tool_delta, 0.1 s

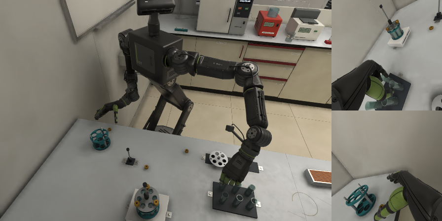R -333 767 737, -19 37 -91, -98 -16 14, 96, tips 15 -12 123, 21 106 124, 4 106 125, -13 107 122, -28 104 102. L 257 709 354, 1 100 0, 72 0 69, 19, tips 15 -23 125, 15 -71 125, 6 -44 75, -10 -40 66, -21 -39 59. Base. Camera 824, 1 69 73, 100 -1 0

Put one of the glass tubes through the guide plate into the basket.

R500500500 L500501504t500500500i500500500r500500500l500500499 B500500500
